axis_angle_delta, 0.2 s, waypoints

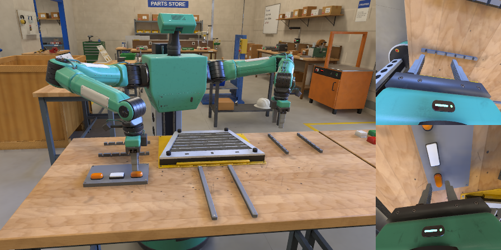R 619 -329 57, 0 0 -100, -97 26 0, 35. L 490 389 88, 0 0 -100, 97 -26 0, 70. Base. Camera 1454 -451 509, -88 34 -34, 35 94 1

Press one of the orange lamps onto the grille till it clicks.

right position: 0.0 0.0 0.0; rotation: -0.27 -0.96 0.03 0.1
left position: 0.0 0.0 0.0
base: 0.0 0.0 0.0
